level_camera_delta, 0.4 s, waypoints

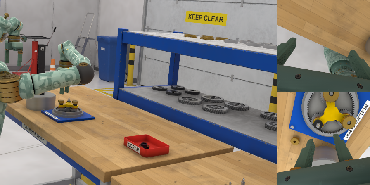R -339 419 1985, -1 100 -1, -31 -1 -95, 41. L -682 339 2258, -1 100 0, 77 1 -64, 110. Base. Camera 537, 2 19 98, 100 -9 0

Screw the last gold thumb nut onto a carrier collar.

R503546578502403500500 L500499500500500499500 B500500500
